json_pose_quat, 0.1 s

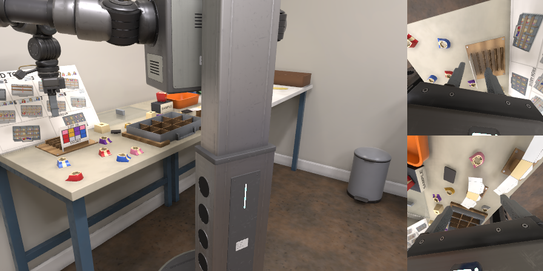R 540 -302 159, -10 28 -96, -53 -83 -19, 110. L 350 435 152, 0 0 -100, 100 -1 0, 46. Base. Camera -782 494 425, 82 -47 -33, -50 -87 1
{"right": {"position": [0.540, -0.302, 0.159], "rotation": [0.123, -0.952, 0.266, 0.086], "gripper": 0.110}, "left": {"position": [0.350, 0.435, 0.152], "rotation": [0.001, 0.711, 0.703, 0.000], "gripper": 0.046}, "base": [0.000, 0.000, 0.000]}

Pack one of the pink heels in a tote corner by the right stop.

{"right": {"position": [0.561, -0.313, 0.172], "rotation": [0.069, -0.977, 0.199, 0.042]}}
